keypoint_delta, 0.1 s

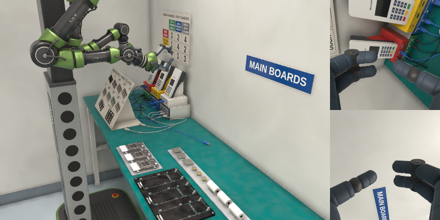R 38 295 1428, 89 -20 40, -18 -98 -8, 21, tips 0 -20 129, 12 18 131, -12 19 131. L -173 428 1907, 58 69 44, -55 73 -41, 21, tips 0 19 129, 12 -18 130, -12 -18 131. Base. Camera 1557, 0 38 93, 100 0 0

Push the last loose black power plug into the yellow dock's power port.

R499500501501504501500495500t500499500i500500500m500500500 L499500501503497502498504499t500500500i500500500m500501500 B496557513
